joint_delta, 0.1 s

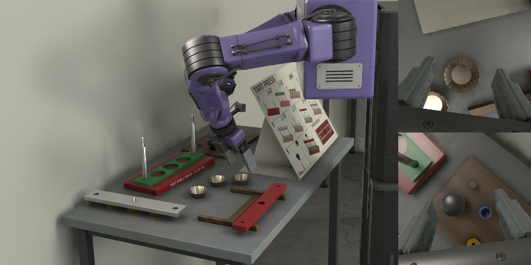R joints 114 101 39 133 46 57 0, 395 -326 133, 38 19 -90, 43 -90 0, 74. L joints 87 18 56 108 90 47 -71, 288 -32 65, -33 -32 -89, -70 71 0, 74. Torso joints 829. Base. Camera 234 1738 723, 9 -95 -30, -100 -8 -4

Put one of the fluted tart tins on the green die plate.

L493496497493497495500500 B500500500
